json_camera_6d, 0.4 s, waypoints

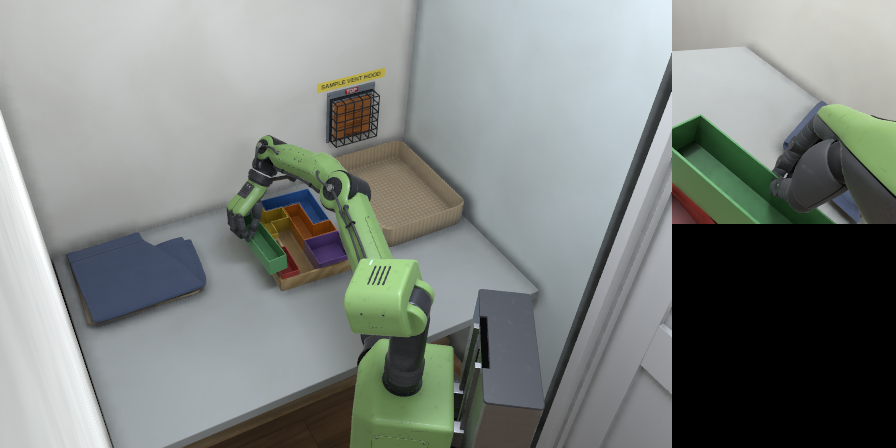R -222 28 1785, 0 84 54, -73 37 -58, 0, tips 17 41 123, 21 53 126, 5 50 125, -12 47 121. Base. Camera 1305, 2 -76 -65
{"arm": {"position": [-0.222, 0.028, 1.785], "rotation": [0.688, 0.389, -0.613, -0.726, 0.373, -0.577], "gripper": 0.000, "thumb": [0.017, 0.041, 0.123], "index": [0.021, 0.053, 0.126], "middle": [0.005, 0.050, 0.125], "ring": [-0.012, 0.047, 0.121]}, "base": [0.000, 0.000, 0.000]}

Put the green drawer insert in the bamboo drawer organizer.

{"arm": {"position": [-0.222, 0.028, 1.784], "rotation": [0.682, 0.392, -0.618, -0.732, 0.371, -0.572], "gripper": 0.000, "thumb": [0.019, 0.075, 0.103], "index": [0.019, 0.028, 0.112], "middle": [0.005, 0.040, 0.119], "ring": [-0.011, 0.044, 0.120]}, "base": [0.000, 0.000, -0.057]}
